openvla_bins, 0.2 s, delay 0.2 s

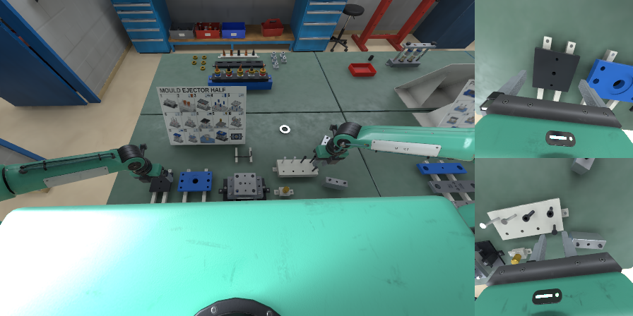R 373 25 718, 0 48 88, 100 -2 1, 32. L -367 100 732, 1 49 87, 100 -3 0, 110. Base. Head -2 61. Camera 750, 0 -48 -88

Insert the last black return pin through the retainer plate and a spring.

129 133 137 126 128 128 75 128 128 128 128 128 128 255 128 128 128 128 128
